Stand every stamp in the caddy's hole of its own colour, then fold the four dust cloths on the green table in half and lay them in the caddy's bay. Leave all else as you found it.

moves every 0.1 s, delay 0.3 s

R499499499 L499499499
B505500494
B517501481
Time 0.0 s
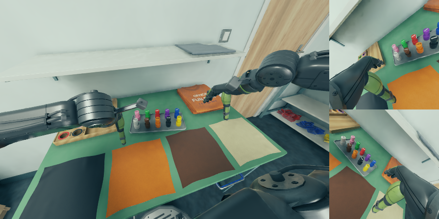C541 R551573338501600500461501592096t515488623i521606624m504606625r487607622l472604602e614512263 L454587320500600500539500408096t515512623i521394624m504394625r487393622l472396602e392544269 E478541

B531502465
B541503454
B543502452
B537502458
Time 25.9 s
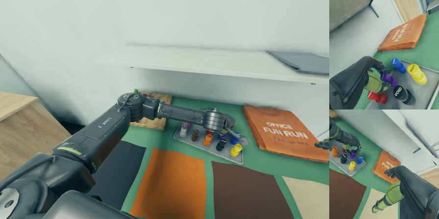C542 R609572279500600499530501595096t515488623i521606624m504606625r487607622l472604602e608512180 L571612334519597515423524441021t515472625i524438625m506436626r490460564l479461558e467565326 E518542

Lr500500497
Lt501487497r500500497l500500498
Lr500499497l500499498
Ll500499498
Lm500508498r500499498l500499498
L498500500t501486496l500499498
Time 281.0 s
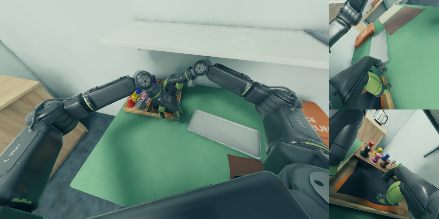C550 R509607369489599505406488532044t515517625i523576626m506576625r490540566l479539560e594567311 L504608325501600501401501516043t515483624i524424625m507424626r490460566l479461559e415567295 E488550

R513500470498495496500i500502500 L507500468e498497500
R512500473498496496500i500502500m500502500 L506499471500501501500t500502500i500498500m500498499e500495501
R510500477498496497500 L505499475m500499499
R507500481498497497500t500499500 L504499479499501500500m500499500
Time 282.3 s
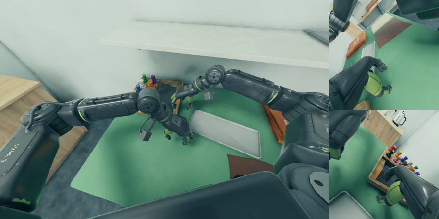C550 R520608346500600500402500520051t514514625i523579625m506580625r490540566l479539560e606564302 L510608301500600500402500520050t515485624i524420625m507420625r490460566l479461559e414566295 E488550

B479486498
R502497496 B471481497
B464476495
B457472494
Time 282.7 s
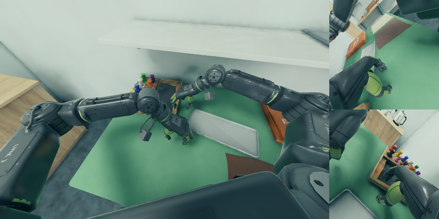C550 R520608345501600499402501520051t514514625i523579625m506580625r490540566l479539560e607563302 L511609300500600500402500520050t515486624i524420625m507420625r490460566l479461559e414566294 E488550

B452469494
B448466493
B445464493
B444462493
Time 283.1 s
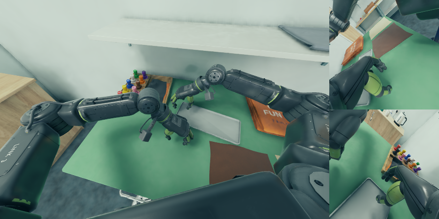C550 R520608346500600500402500520051t514514625i523579625m506580625r490540566l479539560e607563301 L510608300500600500402500520050t515486624i524420625m507420625r490460566l479461559e414566295 E488550

B443462493
B444463492
B447465493
B450468493
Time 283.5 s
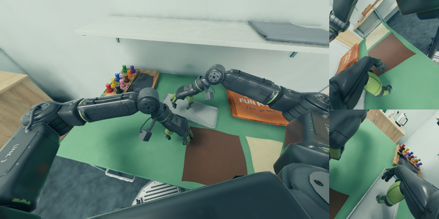C550 R520608346500600500402500520051t514514625i523579625m506580625r490540566l479539560e606563302 L510608300500600500402500520050t515486624i524420625m507420625r490460566l479461559e414566295 E488550

L498500500 B455471494
B461474495
B469479496
B477484497
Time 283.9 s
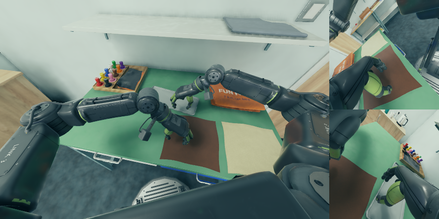C550 R519608346500600500402500520051t514514625i523579625m506580625r490540566l479539560e606564303 L510609301500600500402500520050t515486624i524420625m507420625r490460566l479461559e413567295 E488550

B485490498
B493495499
hold
hold
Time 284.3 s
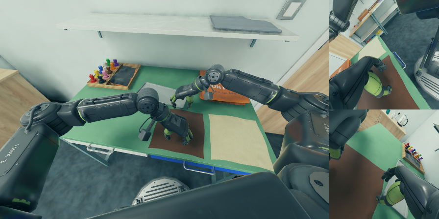C550 R519608346500600500402500520051t514514625i523579625m506580625r490540566l479539560e604564304 L510609301500600501402500520050t515486624i524420625m507420625r490460566l479461559e412567296 E488550

hold
hold
hold
hold
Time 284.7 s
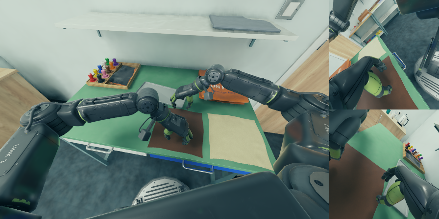C550 R520608346501600500402501520051t514514625i523579625m506580625r490540566l479539560e607564302 L510609301500600500402500520050t515486624i524420625m507420625r490460566l479461559e414567294 E488550

hold
hold
R499501499 L499501499
R500503498 L499503499
R500507498 L499506499
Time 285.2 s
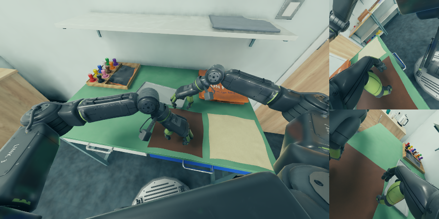C550 R520608346500600500402500520051t514514625i523579625m506580625r490540566l479539560e606564302 L510609301500600500402500520050t515486624i524420625m507420625r490460566l479461559e414567295 E488550

R500509499 L499508498
R500511499 L499510498
R500512498 L499511499
R501513498500500499500 L499512499
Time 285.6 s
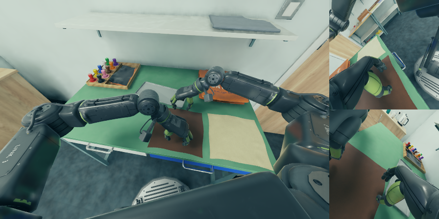C550 R520611346500600500402500520051t514514625i523579625m506580625r490540566l479539560e607564302 L510611301500600500402500520050t515486624i524420625m507420625r490460566l479461559e414568295 E488550

R501512498 L499511499
R500510499 L499509499500500499500
R500508499 L499507499
R500505499 L499505499
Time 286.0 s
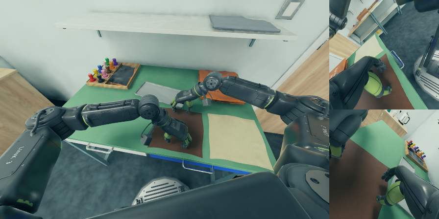C550 R520617346501600500402501520051t514514625i523579625m506580625r490540566l479539560e607566301 L510616300500600500402500520050t515486624i524420625m507420625r490460566l479461559e413571294 E488550

R499503499 L499503499
hold
hold
hold
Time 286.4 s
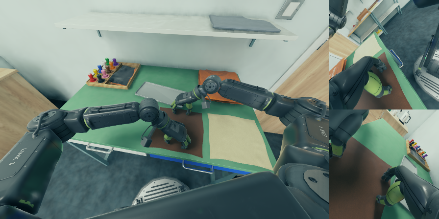C550 R521620346501600500402501520051t514514625i523579625m506580625r490540566l479539560e606568301 L510620300501600500402501520050t515486624i524420625m507420625r490460566l479461559e413573293 E488550

R500500499 L500500499
R500501499 L500501499
R500502499 L500502499
R499503499 L499503499
R499504499 L499503499
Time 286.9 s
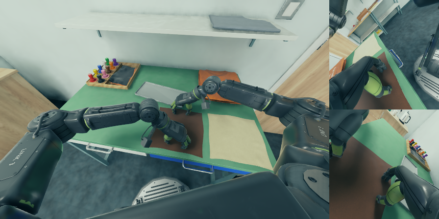C550 R521621346501600500402501520051t514514625i523579625m506580625r490540566l479539560e606568301 L510620300501600500402501520050t515486624i524420625m507420625r490460566l479461559e413574293 E488550

R499504499 L499503499
R500504499t501501500 L499503499
hold
Ri500501500m500502501 Lt501501501
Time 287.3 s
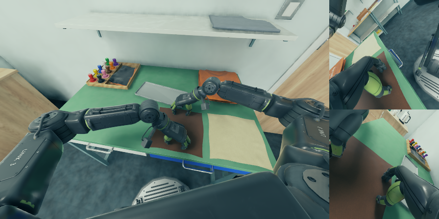C550 R521622346501600500402501520051t514513625i523579625m506579625r490540566l479539560e606568301 L510621301501600500402501520050t515486624i524420625m507421625r490460566l479461559e413574293 E488550

Lm499499500
hold
L499504499
hold
Rt501502500 Lm501500500
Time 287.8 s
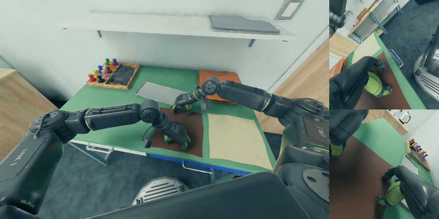C550 R521622346501600500402501520051t515513624i523580625m506579625r490540566l479539560e606569301 L510621301501600500402501520050t515486624i524421625m506420625r490460566l479461559e413574293 E488550

Rm500502501 Li499499501
Rt501506500i500495500m500496500 Lt501495500i500505500m500505500
Rt500505500m500495500 L498503499
Ri500495500 L498503500500499501500i500505500m500505500
Rt500501500i500495500m500495500 Li500505500m500505500
R500503498i500495500m500495500 L499502499t500495500i500505500m500505500
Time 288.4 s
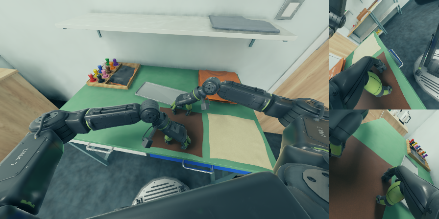C550 R521622346501600500402501520048t515513625i524576625m507577625r490540566l479539560e606569301 L510621301501600500402501520047t515486625i524423625m506424625r490460566l479461559e414574293 E488550

Ri500495500m500495500 Lt500495500i500505500m500505500
Ri500495500m500495500 L498503499t500495500i499506500m500505500
Ri500494500m500495500 Lt500495500m500505500
Ri500494500m500495500 Lt500494499i499501499m500505500
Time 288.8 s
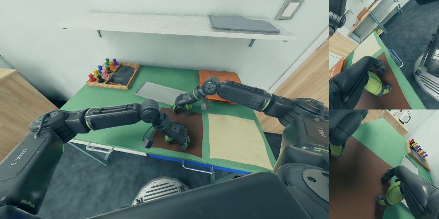C550 R521622346501600500402501520045t515513625i524573626m507573625r490540566l479539560e606568301 L510621301500600500402500520040t515482625i524425626m506429625r490460566l479461559e414574293 E488550

Ri500494500m500495500 Lt500494499m500505500
R501504498i500493500m500495500 Lt500495500m500505500
Ri500492500m500494500 Li500499500m500505500
Ri500498499m500494500 Lt500495500m500505500
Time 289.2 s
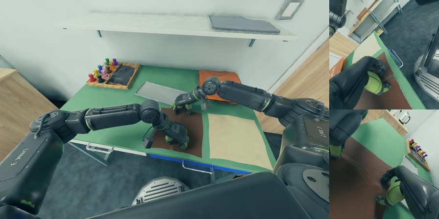C550 R520622346500600500402500520040t515513625i524568626m507568626r490540566l479539560e606569301 L510621300501600500402500520031t514477624i524424625m506436625r490460566l479461559e414574293 E488550

R502505498m500494500 Lt500494500m500505500
Rm500494500 Lt500494500m500505500
Rm500494500 Lt500499499m500505500
Rt500503500i500499500m499499500 L500503499m500505500
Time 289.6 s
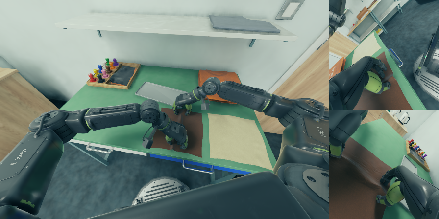C550 R520622346500600500402500520035t515514625i524567626m507562626r490540566l479539560e607569301 L510621301500600501402500519027t515475625i524423625m506442625r490460566l479461559e414574293 E488550

R502504498t501518497i499492498m499494496r500501498l500500499 Lm500505500
Rt503532492i498486495m499487493r500500497l500500497 Lm500505500
R500503499t504541486i497481493m499483491r500500497l501500497 Lm500503500
Ri498486495m499487494r500500497 Lt501486497i499506500m499505497r500500498l500500499
